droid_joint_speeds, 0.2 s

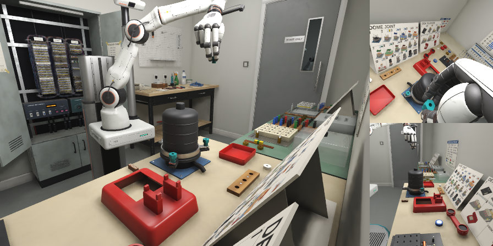R joints -46 20 57 -95 143 43, 529 289 402, 5 2 -100, 44 -90 1, 15, tips 21 48 176, 34 84 178, 9 85 177, -15 61 79, -31 59 72. Torso joints 465. Base. Camera 1123 -361 361, -74 61 -29, 63 77 1

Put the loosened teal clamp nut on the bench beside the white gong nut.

[0.07, 0.82, -1.05, 0.02, -0.08, -0.40, 1.00, 0.000, 0.000, 0.000, 0.000, 0.000, 0.000, 0.000, 0.000, 0.000, 0.000, 0.000, 0.000, 0.000, 0.000, 0.000, 0.000, 0.000, 0.000, 0.00]
